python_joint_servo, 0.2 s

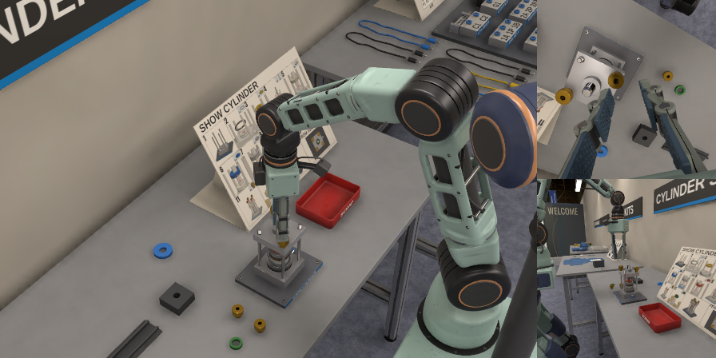R joints -34 14 -41 117 11 53 128, 425 -19 225, 0 0 -100, -63 78 0, 37. Torso joints 371. Camera -104 858 1289, 40 -62 -67, -85 -53 -1
arm.servo_j([-0.587, 0.237, -0.707, 2.048, 0.186, 0.925, 2.241])
arm.gripper.move(0.037)
torso.move(0.371)

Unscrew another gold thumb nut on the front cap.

arm.servo_j([-0.581, 0.290, -0.750, 2.055, 0.236, 0.890, 2.443])
